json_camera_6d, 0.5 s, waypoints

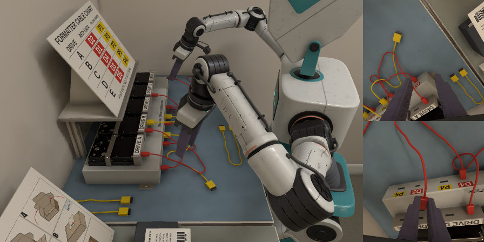R -41 -204 1264, -37 64 67, -37 56 -74, 14. L 10 71 762, -20 70 69, -53 52 -68, 44. Base. Camera 722, -1 -80 -60
{"right": {"position": [-0.041, -0.204, 1.264], "rotation": [0.851, 0.525, -0.028, -0.368, 0.558, -0.743], "gripper": 0.014}, "left": {"position": [0.010, 0.071, 0.762], "rotation": [0.826, 0.500, -0.261, -0.526, 0.515, -0.677], "gripper": 0.044}, "base": [0.000, 0.000, 0.000]}

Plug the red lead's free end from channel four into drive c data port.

{"right": {"position": [-0.077, -0.100, 1.097], "rotation": [0.915, 0.347, 0.209, -0.042, 0.594, -0.803], "gripper": 0.000}, "left": {"position": [0.011, 0.071, 0.762], "rotation": [0.826, 0.500, -0.261, -0.526, 0.516, -0.676], "gripper": 0.044}, "base": [0.000, 0.000, 0.000]}
